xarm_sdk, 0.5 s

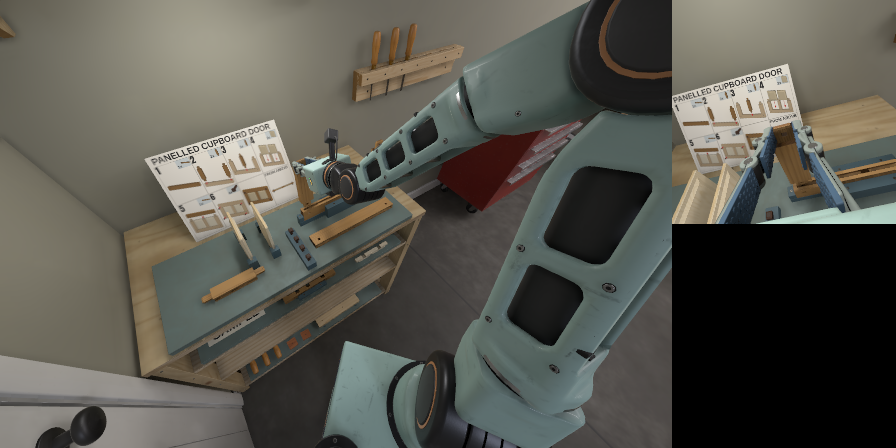R 491 381 1105, 61 67 -43, 74 -67 1, 26. Base. Camera -7 154 1525, 60 16 -79, 26 -97 0
arm.set_servo_cartesian([491.0, 380.7, 1104.9, 179.0, -64.7, 49.0])
arm.set_gripper_position(163)
base.move(0.0, 0.0, 0.0)

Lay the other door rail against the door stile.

arm.set_servo_cartesian([490.1, 380.5, 1095.0, 180.1, -65.1, 48.1])
arm.set_gripper_position(2)
base.move(-0.1, 0.1, 0.0)
